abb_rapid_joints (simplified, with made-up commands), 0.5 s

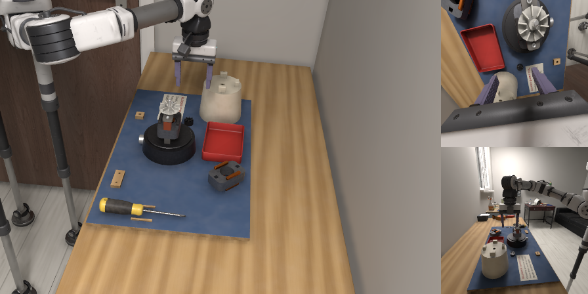R joints 44 108 -83 111 -71 90 -41, 676 109 185, 0 0 -100, -94 -33 0, 70. Torso joints 601. Base. Camera 1122 -901 827, -26 75 -61, 92 38 8
MoveAbsJ [44.1,108.2,-83.0,110.9,-70.7,89.8,-41.4], v10, fine, tool0;
g_MoveTo 70.2;
Set_torso [600.7];
Set_base [0.0,0.0,0.0];

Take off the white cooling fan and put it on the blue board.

MoveAbsJ [59.2,107.4,-79.8,117.2,-69.9,91.0,-49.5], v200, fine, tool0;
Set_base [-0.1,-0.2,0.0];
